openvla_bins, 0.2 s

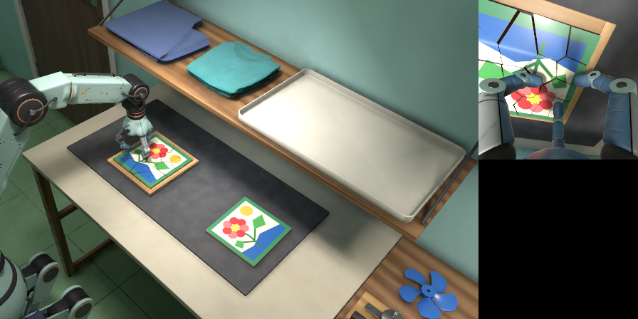R -346 -37 1651, -8 72 69, -54 -61 58, 54, tips 0 -35 136, 30 17 137, -31 18 136. Base. Camera 1178, 7 -72 -69

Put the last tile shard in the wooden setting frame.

114 137 117 128 128 128 98 128 128 128 128 128 128 128 128 128 128 128 128
